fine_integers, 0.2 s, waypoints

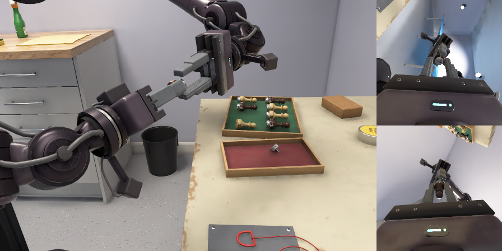R 445 286 193, -12 99 11, -86 -5 -50, 26. L 440 321 198, 13 -98 -13, 0 -14 99, 31. Camera 803 -10 350, -67 61 -43, 69 72 -5
44469,28563,19267,-13753,6837,9326,2566,43988,32059,19816,17044,990,1134,3086

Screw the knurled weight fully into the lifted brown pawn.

44414,28519,19331,-14424,-30,1657,0,44016,32083,19828,15002,8815,-5835,3086
